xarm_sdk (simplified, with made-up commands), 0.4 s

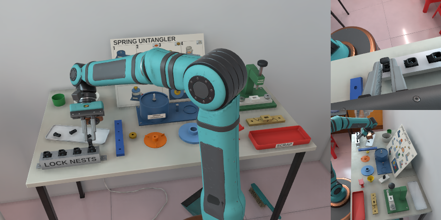R 436 330 95, -71 15 -68, 21 98 -1, 16. Base. Camera -351 371 771, 74 -30 -60, -38 -93 0
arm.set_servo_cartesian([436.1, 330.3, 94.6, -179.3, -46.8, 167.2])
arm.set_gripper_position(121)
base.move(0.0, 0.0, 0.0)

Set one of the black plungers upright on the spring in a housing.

arm.set_servo_cartesian([436.3, 330.4, 78.9, -179.1, -46.8, 167.1])
arm.set_gripper_position(77)
